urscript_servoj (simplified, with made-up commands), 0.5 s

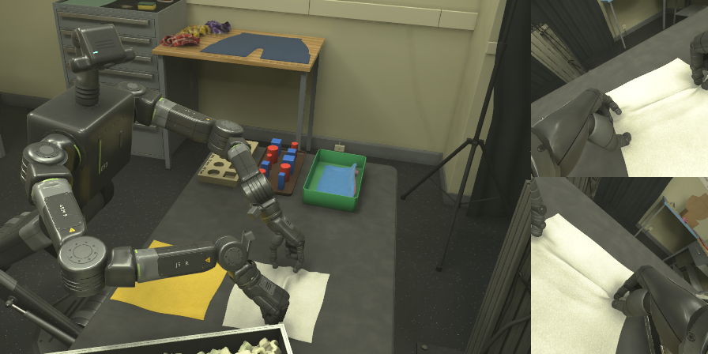R joints 82 46 -78 81 55 -57 42, 654 -279 16, -1 1 -100, 100 -1 -1, 0, tips 14 39 125, 16 54 126, 6 45 63, -10 43 56, -22 42 51. L joints 85 3 -82 64 46 -62 71, 650 -91 28, -2 -24 -97, -100 1 2, 25, tips 15 -19 124, 15 -75 126, 7 -44 74, -10 -41 66, -21 -39 59. Torso joints 176. Base. Camera 814 -1135 932, -19 84 -51, 97 24 4
right: servoj([1.4281, 0.8086, -1.3648, 1.4143, 0.9628, -0.9991, 0.7342])
right: rq_move(255)
right: set_thumb([0.014, 0.039, 0.125])
right: set_index([0.016, 0.054, 0.126])
right: set_middle([0.006, 0.045, 0.063])
right: set_ring([-0.010, 0.043, 0.056])
right: set_little([-0.022, 0.042, 0.051])
left: servoj([1.4808, 0.0607, -1.4296, 1.1179, 0.7989, -1.0763, 1.2405])
left: rq_move(189)
left: set_thumb([0.015, -0.019, 0.124])
left: set_index([0.015, -0.075, 0.126])
left: set_middle([0.007, -0.044, 0.074])
left: set_ring([-0.010, -0.041, 0.066])
left: set_little([-0.021, -0.039, 0.059])
set_torso([0.176])
set_base([0.000, 0.000, 0.0000])

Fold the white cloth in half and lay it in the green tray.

right: servoj([1.4231, 0.8078, -1.3678, 1.4096, 0.9589, -0.9943, 0.7339])
right: rq_move(254)
right: set_thumb([0.016, 0.059, 0.119])
right: set_index([0.019, 0.036, 0.119])
right: set_ring([-0.010, 0.044, 0.055])
right: set_little([-0.021, 0.041, 0.051])
left: servoj([1.4631, 0.0495, -1.4344, 1.0938, 0.7857, -1.0560, 1.2385])
left: rq_move(190)
left: set_middle([0.006, -0.044, 0.074])
left: set_ring([-0.010, -0.041, 0.065])
set_base([0.000, 0.000, 0.0001])
